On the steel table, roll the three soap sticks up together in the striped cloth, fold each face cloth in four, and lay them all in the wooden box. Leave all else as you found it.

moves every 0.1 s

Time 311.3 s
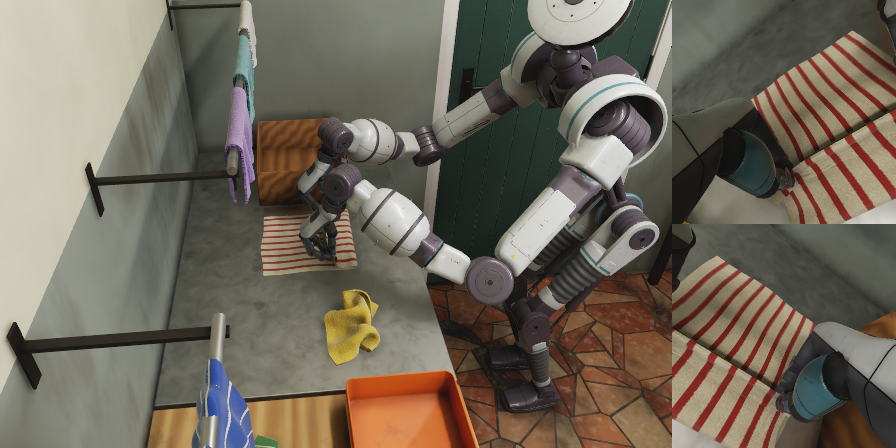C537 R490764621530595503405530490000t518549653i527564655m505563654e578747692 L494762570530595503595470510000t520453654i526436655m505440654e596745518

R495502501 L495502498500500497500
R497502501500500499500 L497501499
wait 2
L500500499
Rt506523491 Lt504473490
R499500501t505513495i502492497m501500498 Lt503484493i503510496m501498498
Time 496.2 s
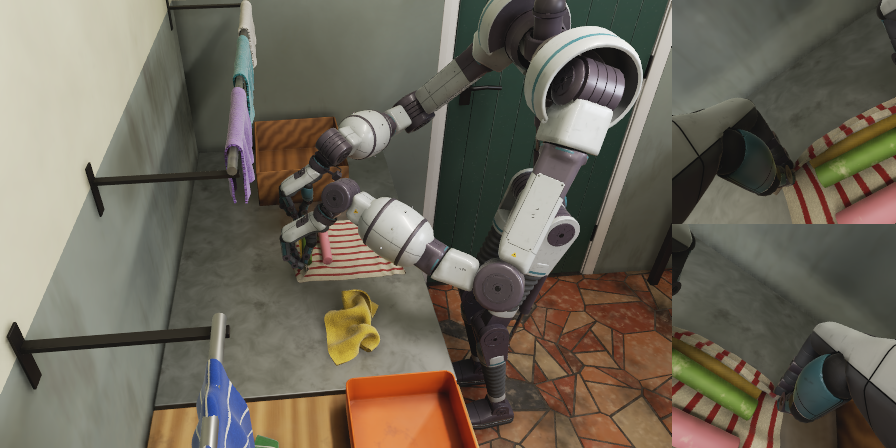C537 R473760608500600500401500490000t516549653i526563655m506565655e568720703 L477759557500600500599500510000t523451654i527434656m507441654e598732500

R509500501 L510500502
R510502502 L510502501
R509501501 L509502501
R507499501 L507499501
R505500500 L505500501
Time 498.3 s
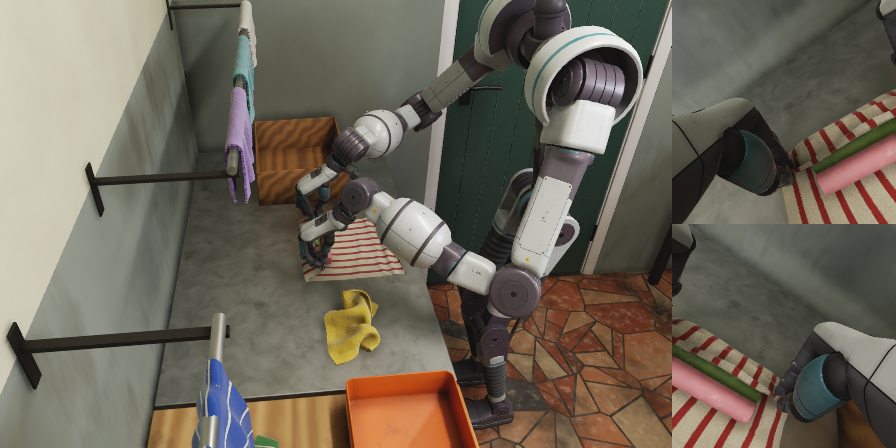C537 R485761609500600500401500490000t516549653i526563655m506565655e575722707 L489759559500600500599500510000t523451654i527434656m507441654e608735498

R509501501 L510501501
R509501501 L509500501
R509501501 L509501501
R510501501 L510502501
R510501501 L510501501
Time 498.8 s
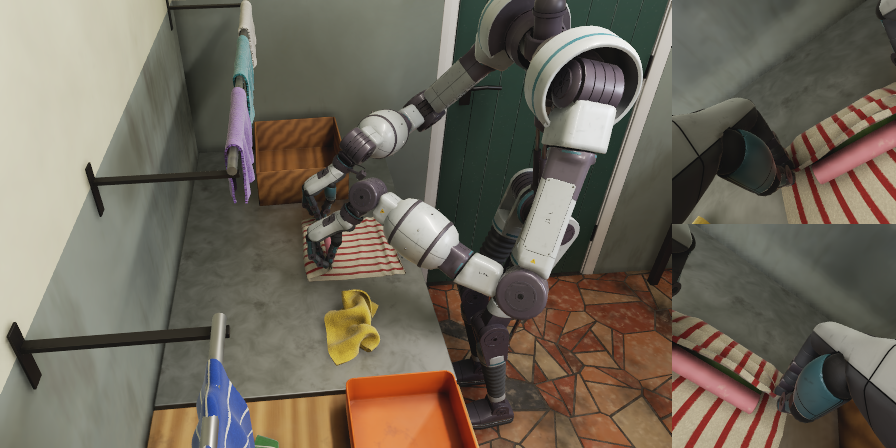C537 R490761610500600500401500490000t516549653i526563655m506565655e578722709 L494760559500600500599500510000t523451654i527434656m507441654e612735497

R510502501e503499505 L510501501
R510501501 L510501501
R509501501 L510502501
R509501501 L509501501
R508502501 L508502501
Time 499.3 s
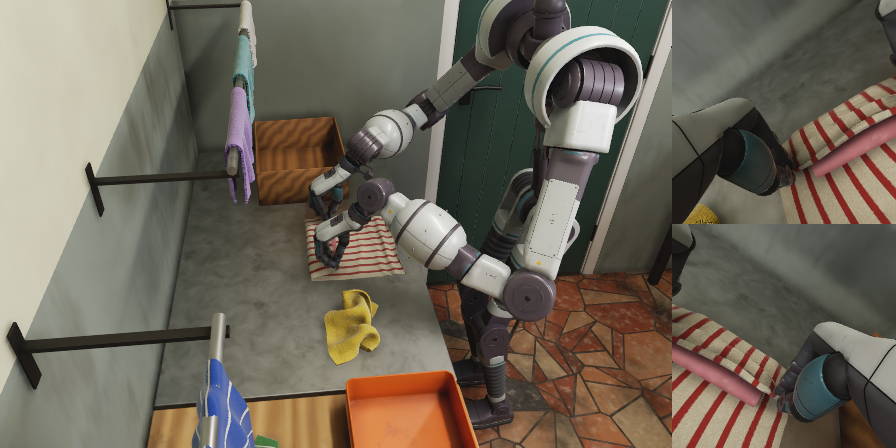C537 R495762610500600500401500490000t516549653i526563655m506565655e580722712 L499760560500600500599500510000t523451654i527434656m507441654e616736496

R508502501 L508502501
R508502501 L508501501
R508502501 L508501500
R507502501 L507501500
R506501500 L505502501
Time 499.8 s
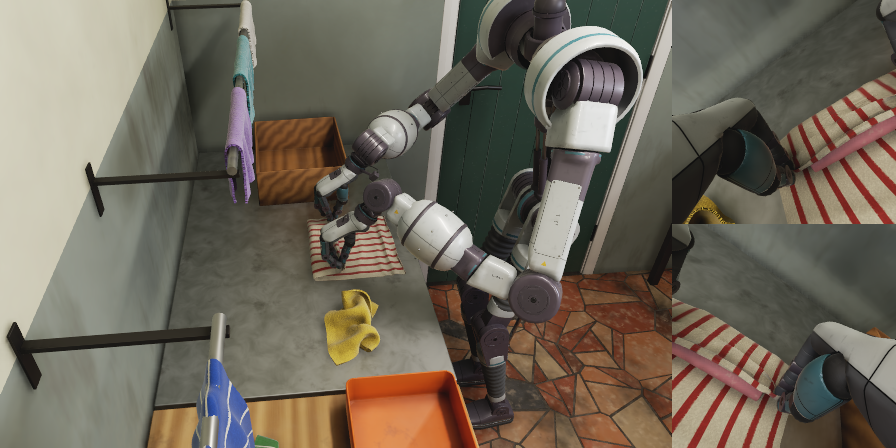C537 R499763611500600500401500490000t516549653i526563655m506565655e583723713 L503761560500600500599500510000t523451654i527434656m507441654e619736495

R505501500 L504502501e501498497
hold
hold
hold
R501501500t508524491i503483493 L502500500t501474490i502520492m500505497
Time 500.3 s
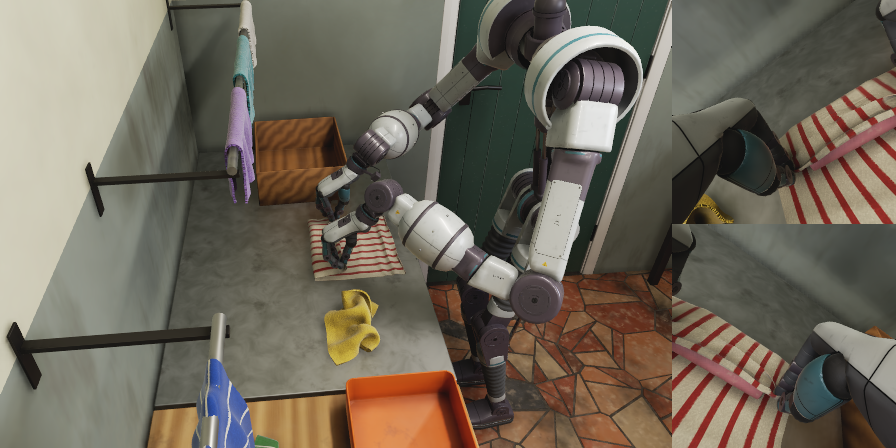C537 R500763611500600500401500490000t516549653i526563655m506565655e584723713 L504761560500600500599500510000t523451654i527434656m507441654e620736494

R502501500t507513495i503492497m500498497 L503500500t500486494i502507497m499497499
R504501500t504497499i502510501m500509499 L504501500t499503498i502495498m499487500
R505500501t503487500i499517500m500516500 L504501501t498513500i500488499m500481502
R505501501t503485501i499518500m500515501 L504501501t498516500i500485499m500482501
R504501501t501489501m500508500 L504500501i500490500m500490500
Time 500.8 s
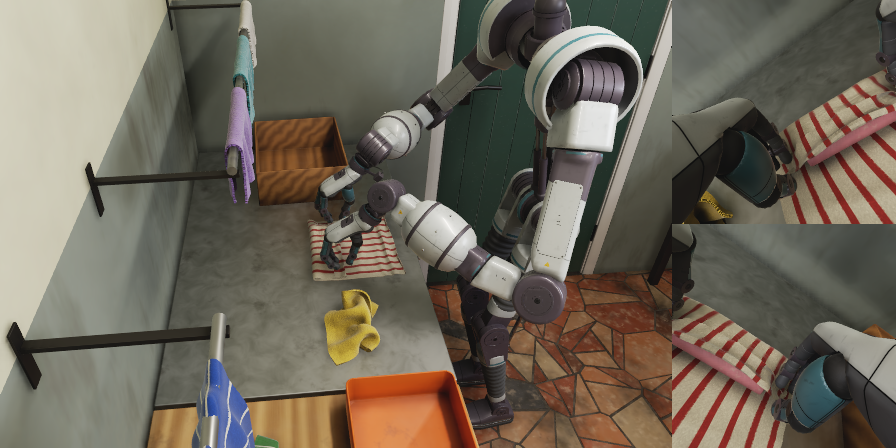C537 R502763611500600500401500490022t521537653i530579655m506580655e585723714 L506762561500600500599500510022t521463653i530420654m506421654e621736494

R504500500t500496501i500504500m500502500 L505500500t500504500i500497500m500497500
R505499500 L505500500
R505499500t500501500i500499500 L505499500
R505498501 L505498500
R505497501 L505497501
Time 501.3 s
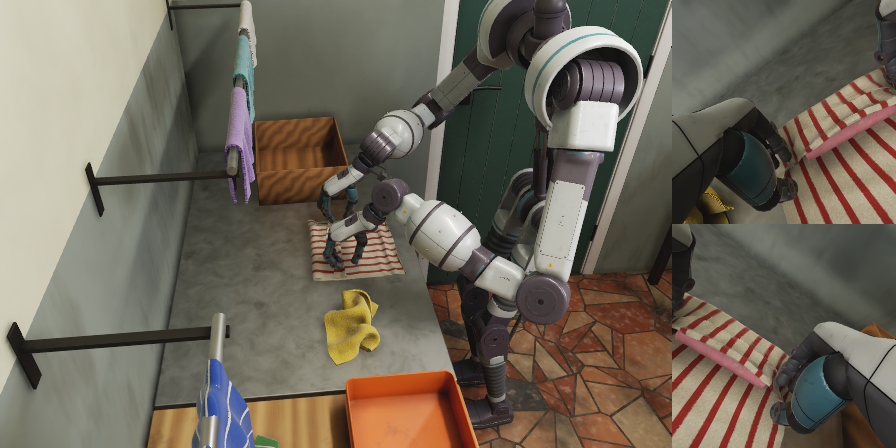C537 R505763611500600500401500490025t521536653i530581655m506581655e586723715 L509761561500600500599500510025t521465653i530420655m506420655e623736494

R506496501 L505496501
R505494500 L505494501
R505492500 L505491500
R504491500 L504491500
R503492501e497497502 L503492500
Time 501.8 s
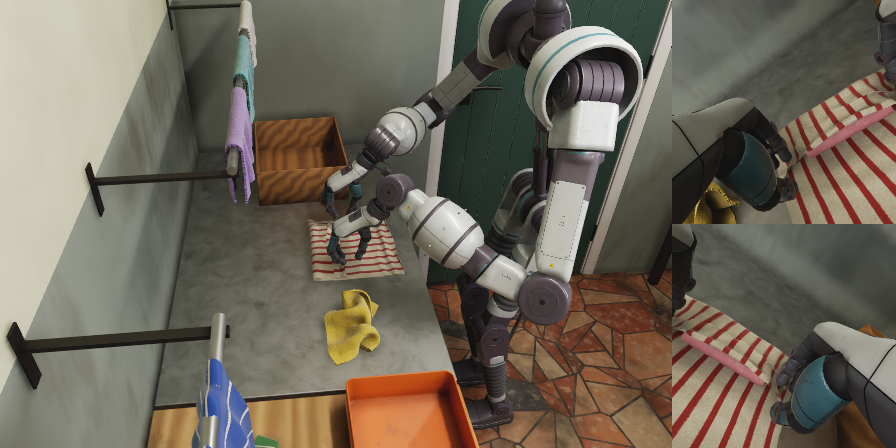C537 R507759611500600500401500490024t521536653i530581655m506581655e587723715 L511757561500600500599500510025t521465653i530420655m506420655e624736493

Re496497502
R500498500
L500500500
R500499500
hold
hold
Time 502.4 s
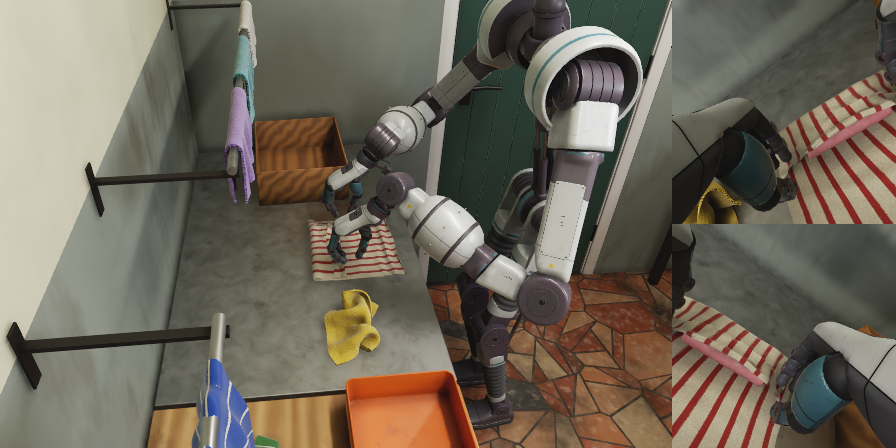C537 R507758612500600500401500490024t521536653i530581655m506581655e586722716 L511757561500600500599500510025t521465653i530420655m506420655e624736493

R508500502 L509500502
R517501504 L519501503
R525502505 L529501505
R529502506 L533501506
R531502507 L535502506e525498494
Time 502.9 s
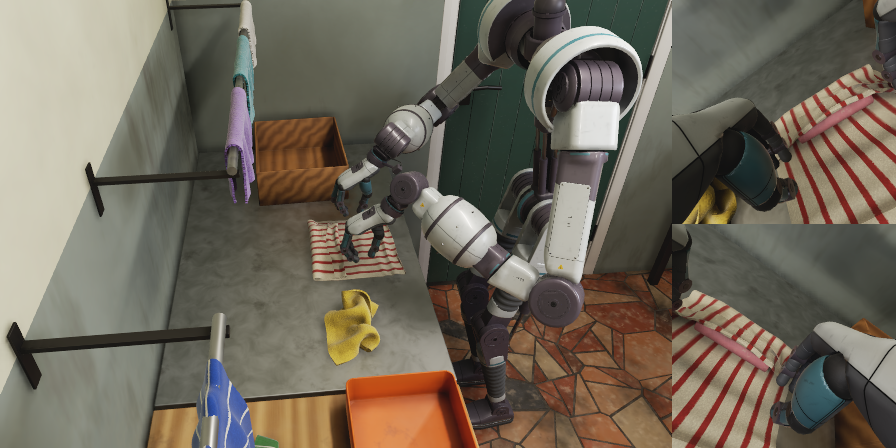C537 R517759614500600500401500490024t521536653i530581655m506581655e592722720 L522757563500600501599500510025t521465653i530420655m506420655e632736492

R531503507 L535503505
R528504506e516496512 L532504505
R525505505 L529505505
R520506504 L523507503
R516510502 L518510502
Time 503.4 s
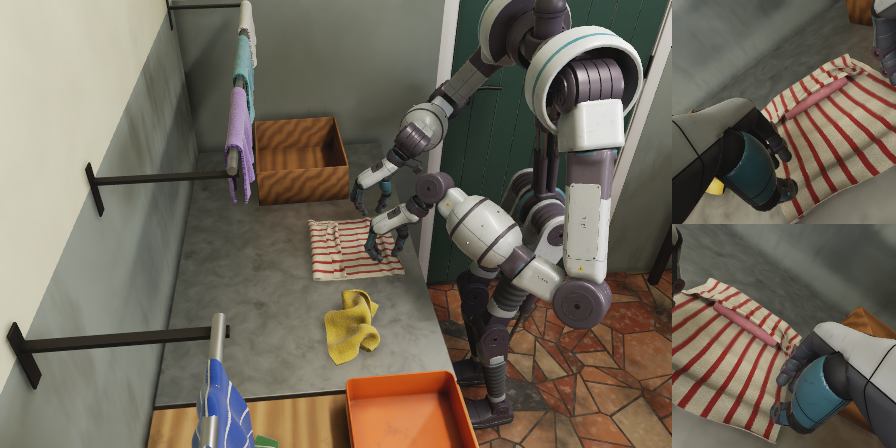C537 R531761617500600500401500490024t521536653i530581655m506581655e601721726 L538759565500600501599500510025t521465653i530420655m506420655e645735489

R511513501 L513513501499500500500
R508514501 L509513500
R505512501 L506512500
R502509500500500501500 L502510500
R501509500 L500508500
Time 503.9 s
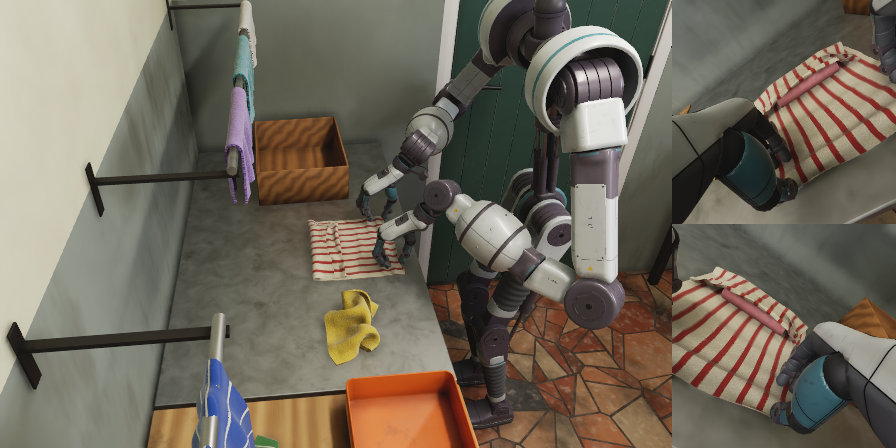C537 R535767617499600500401499490024t521536653i530581655m506581655e606722727 L542765565500600500599500510025t521465653i530420655m506420655e651734489

R500508500 L500507500
R500507500 L501506500
R500506500 L501506500
R500504500 L500504500
R500503500 L500503500
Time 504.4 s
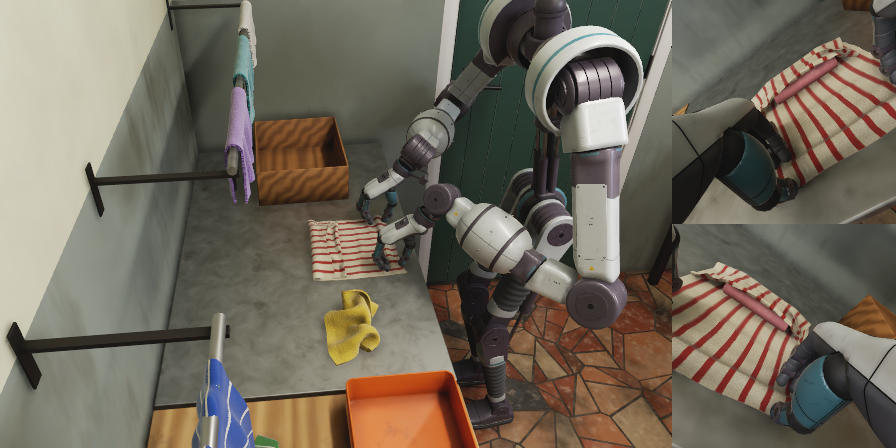C537 R535770617499600500401499490024t521536653i530581655m506581655e607722727 L542768565499600500599501510024t521465653i530420654m506420655e652734489

hold
L500503500
hold
Rt501499500
Rt501500500i501498500m500499500 Lt500499500m500501500
R499503500t501504500i500495500m500496500 Lt500495500i500504500m500504500
Ri500494500m500495500 L499503500m500505500
Rt500505500i500494500m500495500 Lt500495500i500505500m500505500
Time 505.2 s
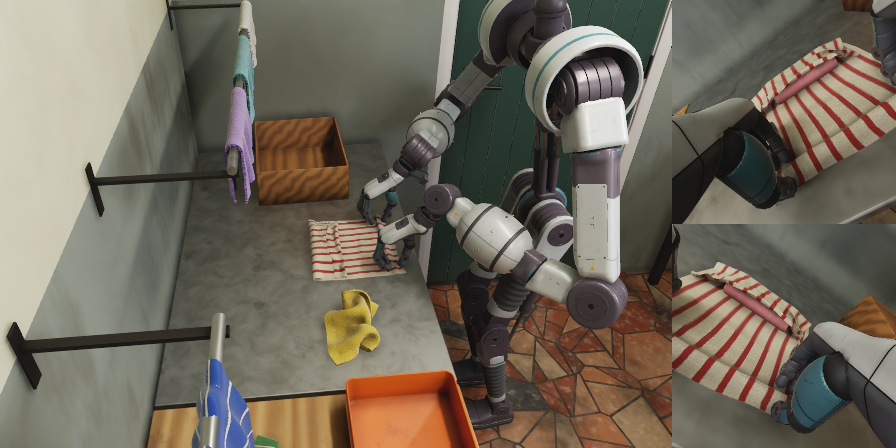C537 R535770617499600500401499490018t521538653i530576655m506577655e607722726 L542768565499600500599501510018t521461653i529422654m506423655e652734489

Rt500504500i500494500m500495500 Lt500496500i500504500m500505500
Rt500504500i500494500m500495500 Lt500496500i500504500m500505500
Rt500504500i500493500m500495500 Lt500496500i500505500m500505500
Rt500505500i500493499m500495500 Lt500496500i500505500m500505500
Rt500505500i500493499m500495500 Lt500496500i500505500m500505500
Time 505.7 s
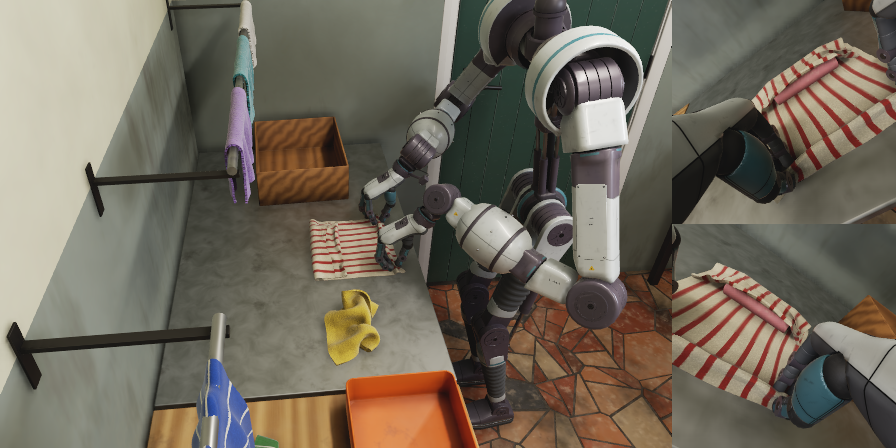C537 R534770617499600500401499490004t521544653i530567655m506569655e607722726 L542768565499600500599501510005t521455653i529429655m506431655e652734489

Rt500505500i500493499m500495500 Lt500496500i500505500m500506500
Rt500506500m500495500 Lt500496500i500505500m500506500
Rt500506500m500494500 Lt500495500i500506500m500505500
Rt501505498i500495498m500498499 Lt500495500i500506500
R499504501t502515495i499489496m500495498 L500504500t500497499i500503499m500502499
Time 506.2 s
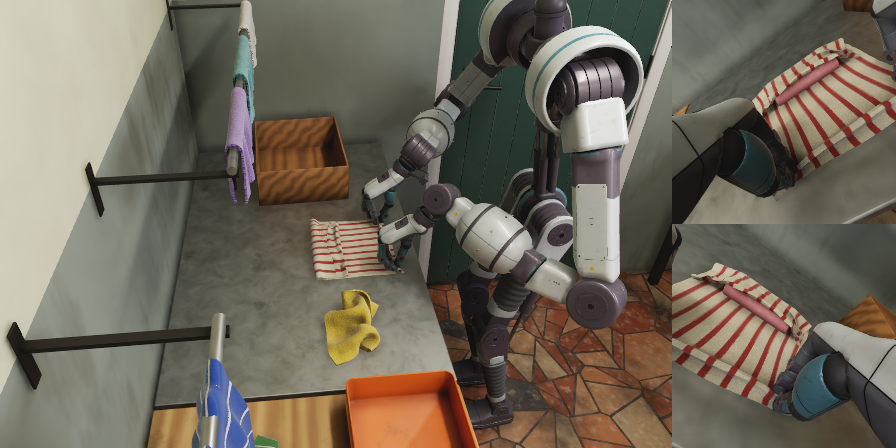C537 R535769617499600500401499490000t521546654i530564655m506562655e607722726 L542768565499600500599501510000t521453654i529434656m506438655e652735489

Rt503524491i499483493m501493496 Lt501486495i500511496m500505497
Rt503528490i498481492m501492496 Lt503477492i499516494m501508496
Lt503471489i499519492m501509495
R498503501
L499504500
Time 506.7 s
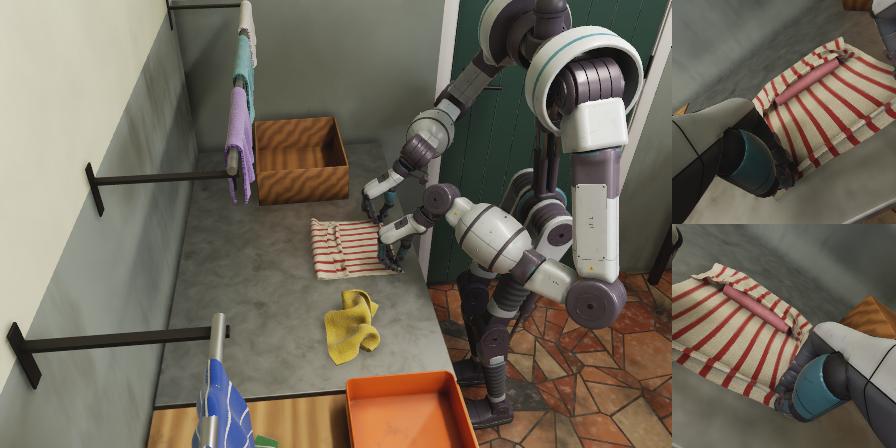C537 R535770617499600500401499490000t519547654i526564655m506561654e606722726 L542768565500600500599500510000t521453654i529436655m505439654e652735489

R497503501 L498504499
R497503501 L498504499
R497503501e497498501 L498504499
R497503501 L497504499
R497503501
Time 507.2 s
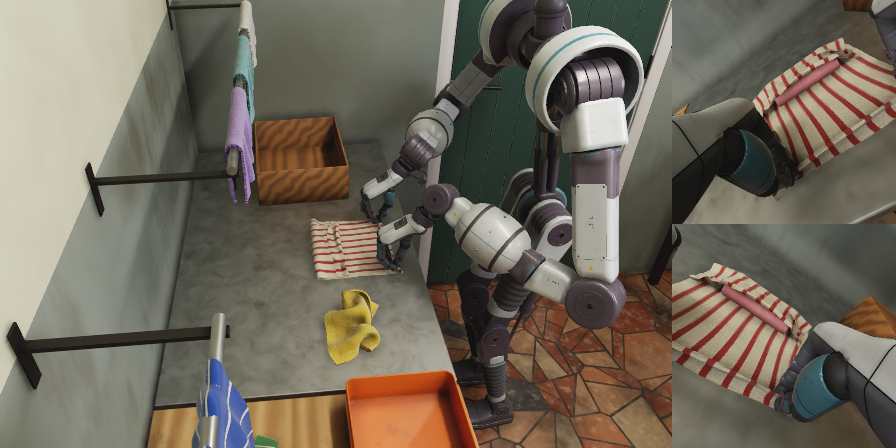C537 R534770617499600500401499490000t519547654i526564655m506561654e605722726 L541768565499600500599501510000t521452654i530435656m505439654e651735489

R498503501
hold
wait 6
R499500501 L499501499
R498497501 L498499499e496499496
R498493500 L497494500i499520492
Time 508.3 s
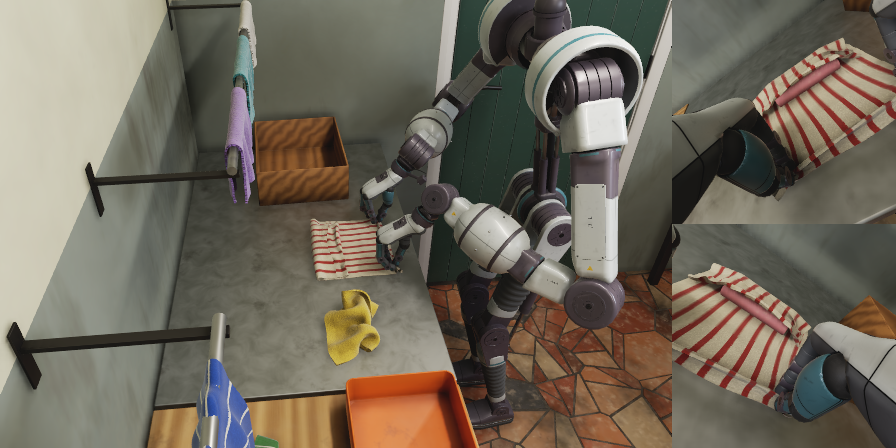C537 R533769617499600500401499490000t519547654i526564655m506561654e605722726 L541767565500600500599500510000t521451654i530434656m505439654e651735489

R499490500500500499500 L498490500
R499487500 L498487500
R498486500 L497487500
R495484500 L494484500500501499500
R492483499 L491482499
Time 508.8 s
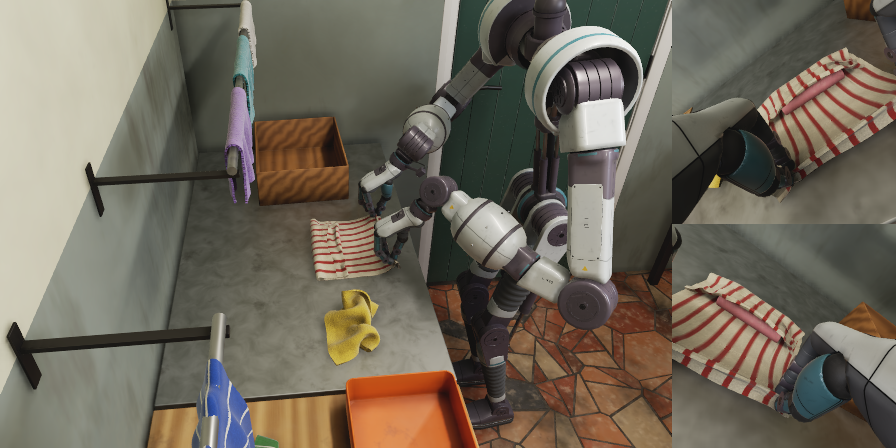C537 R532762617500600500401500490000t519547654i526564655m506561654e602721726 L539761565500600500600500510000t521451654i529434656m505439654e647735489

R489481499 L488479498
R487481499e484497496 L486480499
R487483499e483497496 L485482499
R486486499e485498495 L484485499
R485489499e487499494 L483488498
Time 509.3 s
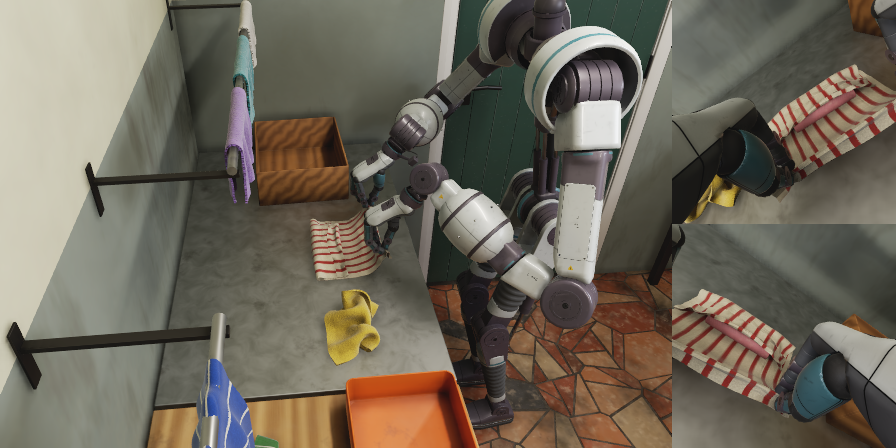C537 R525753616500600500401500490000t519547654i526564655m506561654e595720724 L532751564500600500600500510000t521451654i529434656m505439654e636736491

R484489498e487499494 L482488498
R484491498e487499494 L482490498
R483492498e487499494 L481491498
R483492498e488498494 L481492498
R485494499 L483493498
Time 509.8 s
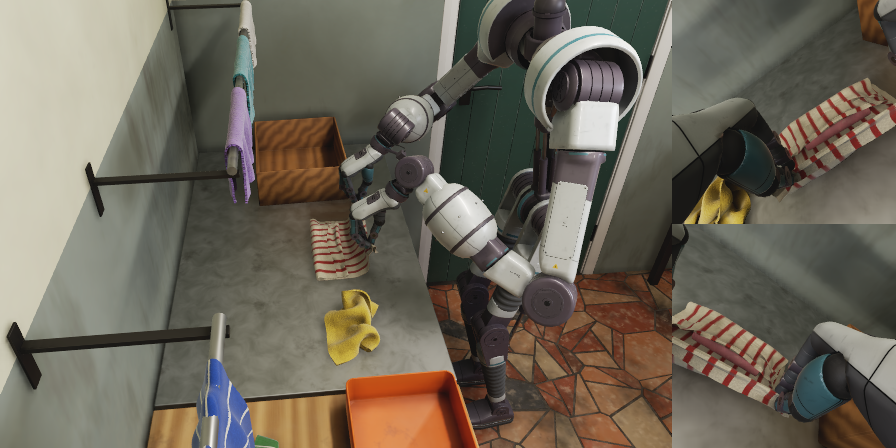C537 R516748615500600500401500490000t519547654i526564655m506561654e588720721 L522745563500600500600500509000t521451654i529434656m505439654e626736493

R488496499 L487495498
R492498499 L491498499
L495499500
hold
R500500500
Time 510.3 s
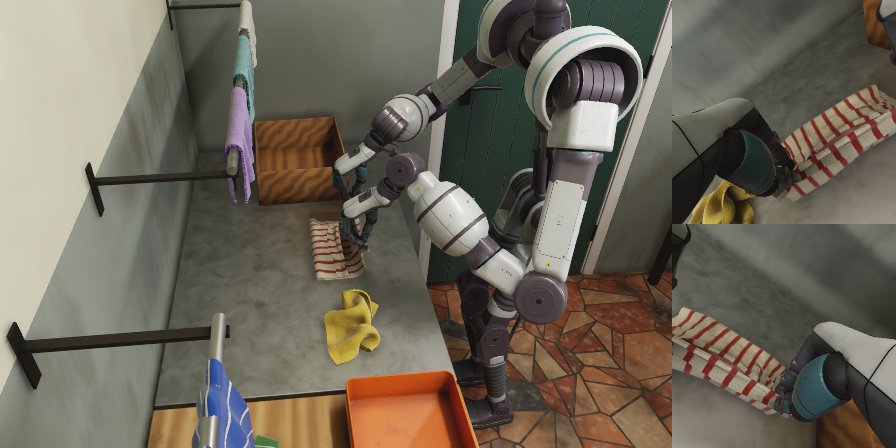C537 R513746615500600500401500490000t519547654i526564655m506561654e586719720 L518744563500600500600500509000t521451654i529434656m505439654e622736494

hold
hold
R495501500 L495500499
R490501499 L489500499
R485500499 L484500498
R482501498 L480501498501499500500
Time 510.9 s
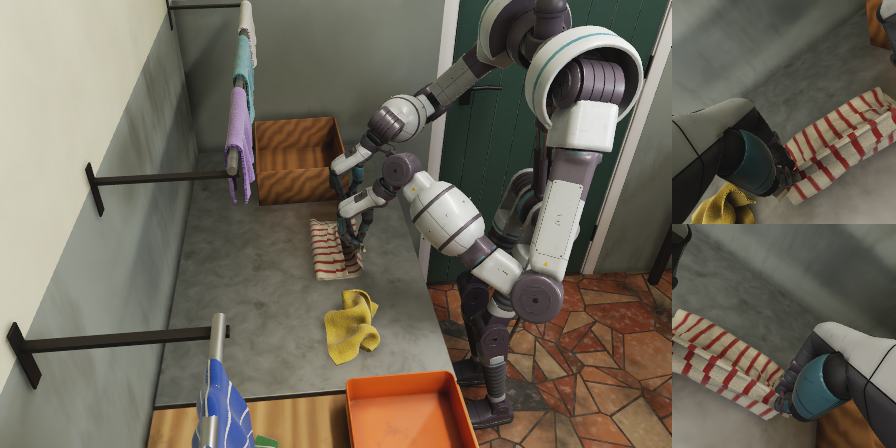C537 R509747614500600500401500490000t519547654i526564655m506561654e584719719 L514744562500600500600500509000t521451654i529434656m505439654e619736494

R480501498 L478501497e484498502
R479501498 L477500497e483497501
R479501498 L477500497
R480501498 L478500498
R481504499 L480503498
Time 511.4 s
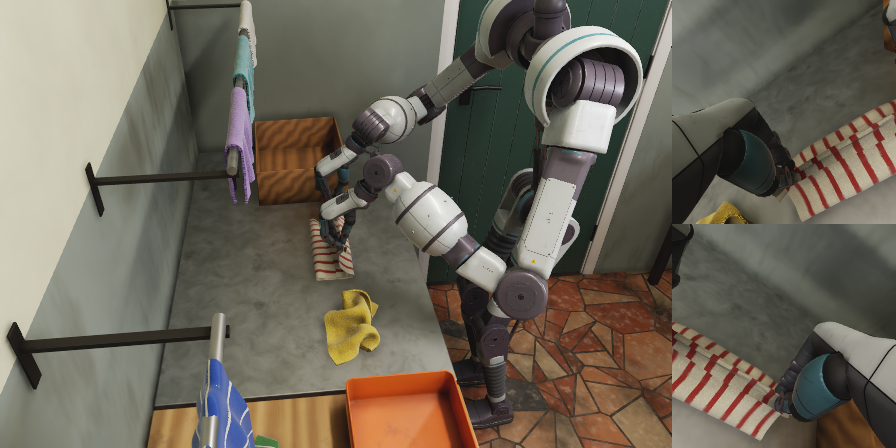C537 R498747613500600500401500490000t519547654i526564655m506561654e579719715 L502744561501600500599499510000t521451654i529434656m505439654e611735496

R481505499 L480505498
R482507498e492498495 L480508498
R482509498e492498495 L480509498
R483509498 L482511498
R485510499 L484512498
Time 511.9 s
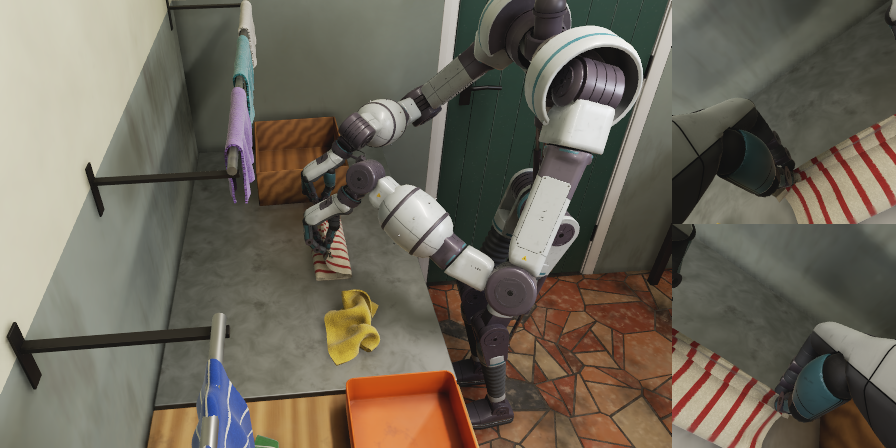C537 R488751612500600500401500490000t519547654i526564655m506561654e574719711 L491748560501600500599499510000t521451654i529434656m505439654e605734499

R487509499 L486510498
R489508499 L488509498
R491508499 L490510499
R492508499 L491510499
R492508499 L491509499
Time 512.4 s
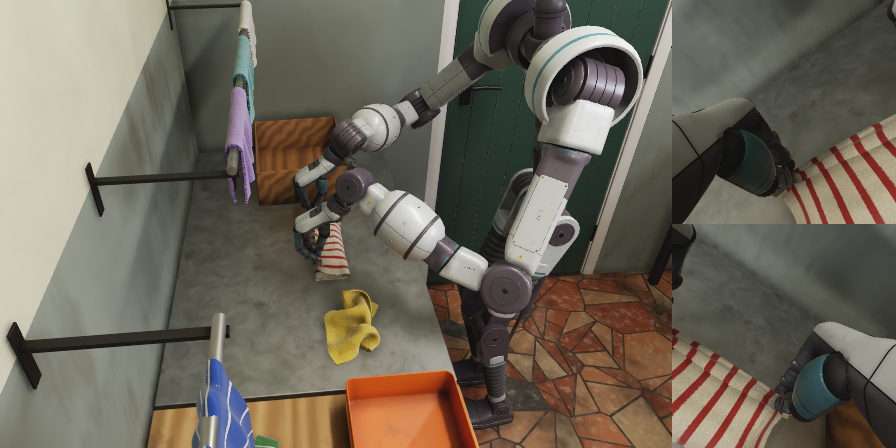C537 R483756612500600500401500490000t519547654i526564655m506561654e573720709 L485753560501600500599499510000t521451654i529434656m505439654e603734500

R493508500 L492509499
R494507500 L493509499
R495506500 L494508499
R496505500 L496506499
R497504500 L498504500
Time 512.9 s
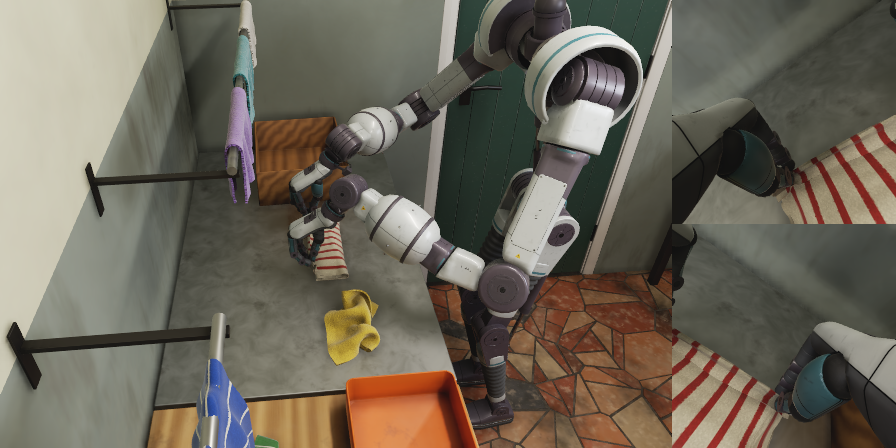C537 R480759611500600500401500490000t519547654i526564655m506561654e573720707 L481758559500600500599500510000t521451654i529434656m505440654e602734501

L499502500
hold
hold
R499501500 L498502499
R497503500 L497503499
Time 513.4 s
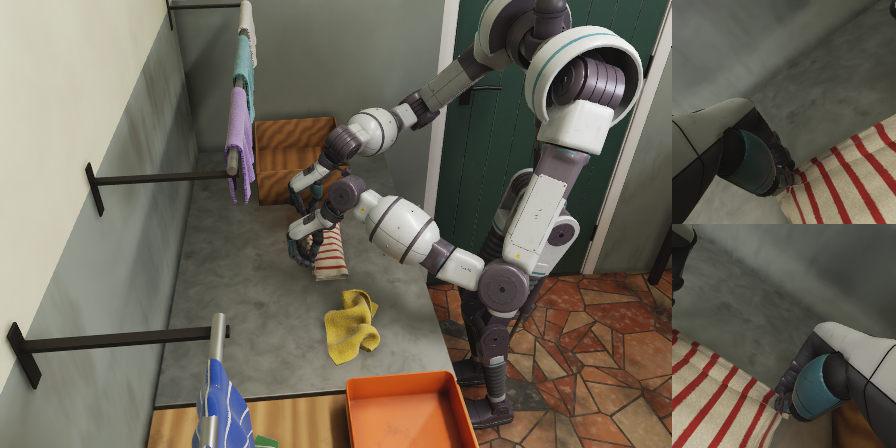C537 R479760611500600500401500490000t519547654i526564655m506561654e573720707 L481759559500600500599500510000t521451654i529434656m505440654e602734502

R495505499 L496505499
R494506499 L496506500
R495507500 L496507500
R497507500 L497506499
R498507500 L498506499
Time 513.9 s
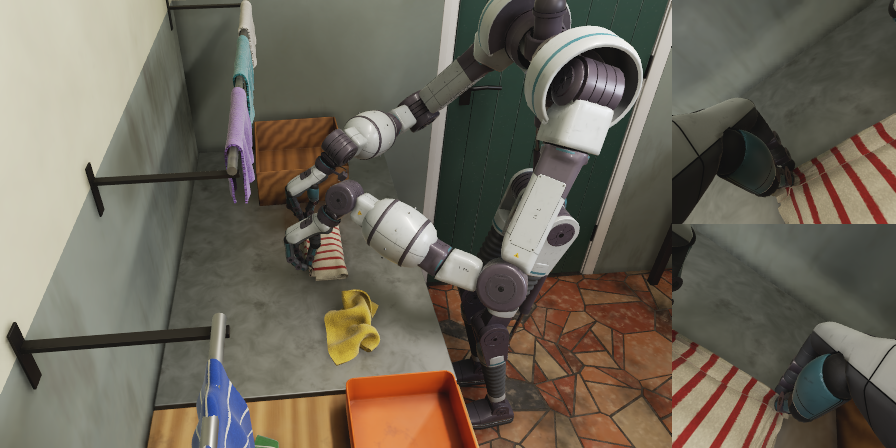C537 R477763611500600500401500490000t519547654i526564655m506561654e572721706 L479762559500600500599500510000t521451654i529434656m505440654e601734502

R499507500 L499507500
R499508500 L499508500
R500508500 L500508500
R500508500 L500508500
R500508500e500500501 L500508500
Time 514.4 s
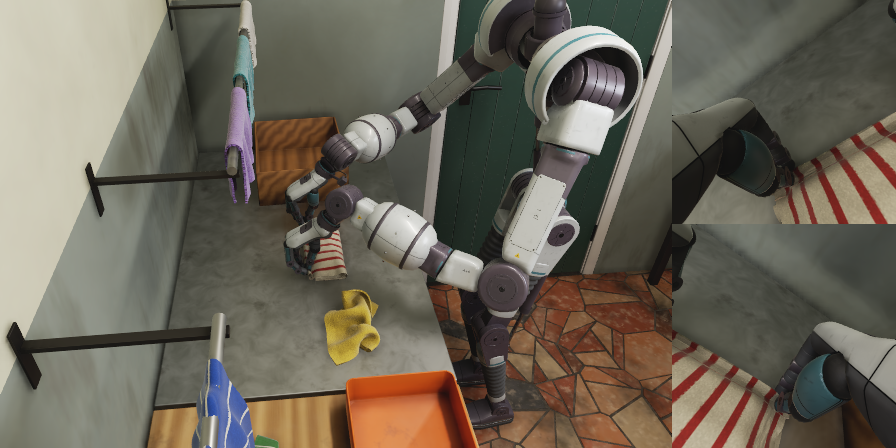C537 R476767611500600500401500490000t519547654i526564655m506561654e573722705 L478766559500600500599500510000t521451654i529434656m505439654e602735503

R500507500 L500507500
R499505501 L500505500
hold
hold
hold
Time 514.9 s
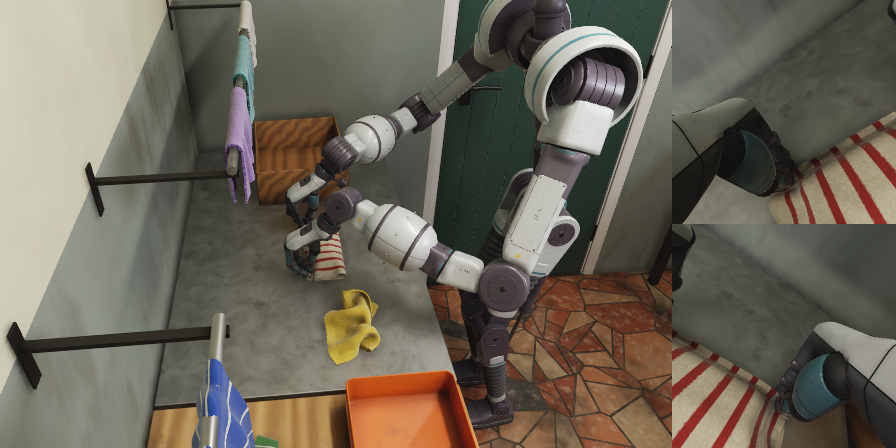C537 R476769611500600500401500490000t519547654i526564655m506561654e573722705 L478767559500600500599500510000t521451654i529434656m505439654e603735503

Lt503474490i500519492m501507496
R499500500t504516494i503489496m500501499 L499500499t502484494i500510495m501500498e498498497
R498500500t503500498i503505499m500512500 L497500499t500501498i499493500m501488500
R497500499t502489500i503515500m500517501 L496500499t499513499i497491498m501481501
R496500499t501487500i501517500m500515501 L497500500t500516500i499486499m500482501
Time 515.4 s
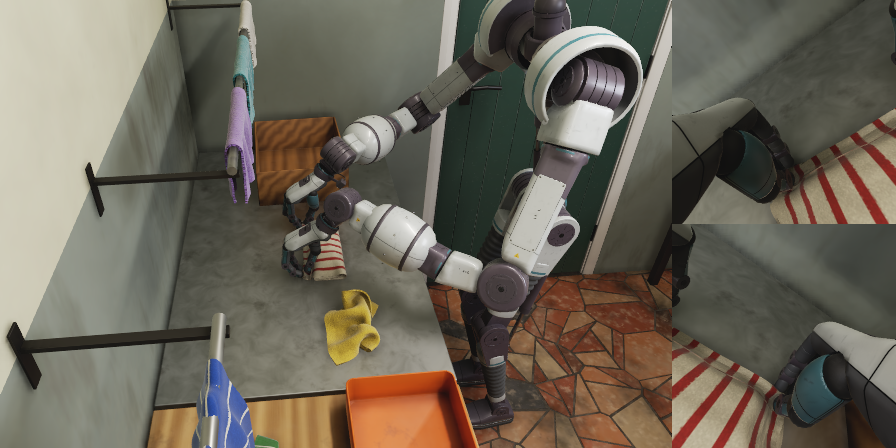C537 R475769611500600500401500490011t521542653i529574655m506574654e573722705 L477767559500600500599500510010t522457652i530427654m506425654e602735503

R496500500i501512500m500509501 L496499500i500489499m500491500
R496499500t500496500i500504500m500504500 L496499500t500504501i500495500
R496500500 L495500499
R494500499i500499500 L494500499
R493500499 L493500499
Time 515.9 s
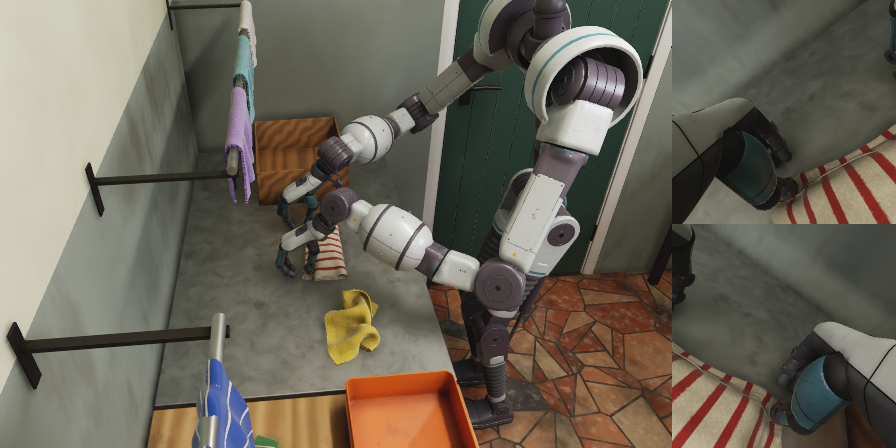C537 R473769611500600500401500490025t521535653i530581655m506580655e571722704 L475767559500600500599500510025t522465654i530420654m506420654e600734503

R492500499 L492500500
R491500499 L491500499
R490500499 L490500499
R489500499 L489500499
R489500499 L489500499
